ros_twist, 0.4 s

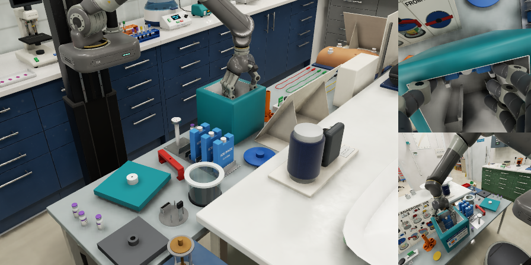R 483 443 201, 0 0 -100, -21 -98 0, 78, tips 0 -56 176, 30 51 179, 0 46 177, -30 46 178. Camera 1503 -563 868, -68 52 -52, 62 78 -4

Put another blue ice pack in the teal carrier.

twist: {linear: {x: 0.003, y: -0.025, z: 0.126}, angular: {x: 0.00, y: 0.00, z: 0.00}}
gripper: {position: 0.094}
thumb: {thumb_x: 0.000, thumb_y: -0.009, thumb_z: -0.001}
index: {index_x: 0.000, index_y: 0.018, index_z: -0.003}
middle: {middle_x: 0.000, middle_y: 0.032, middle_z: 0.000}
ring: {ring_x: 0.000, ring_y: 0.032, ring_z: 0.000}
